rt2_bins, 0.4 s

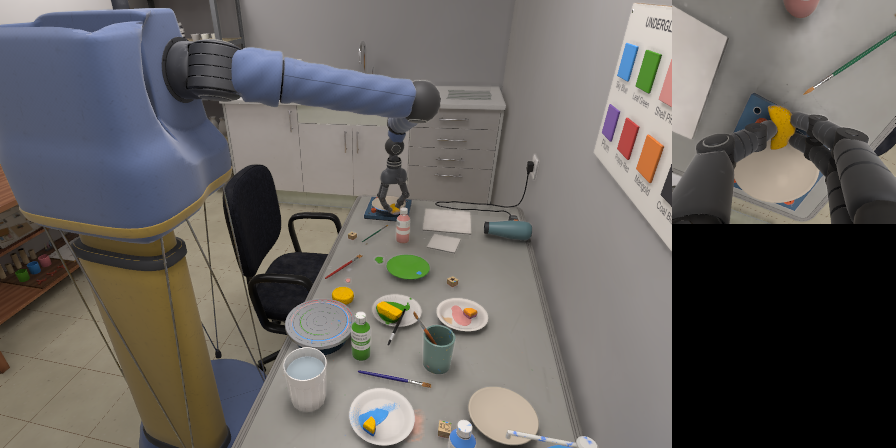R 731 -562 795, -1 0 -100, -50 87 0, 16, tips 0 -21 177, 15 18 178, -15 18 179. Base. Camera -871 -893 1605, 82 31 -48, 33 -94 -4

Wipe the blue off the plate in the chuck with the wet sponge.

0 150 150 136 128 127 96 253 128 128 128 128 128 128 128 128 128 128 128 129
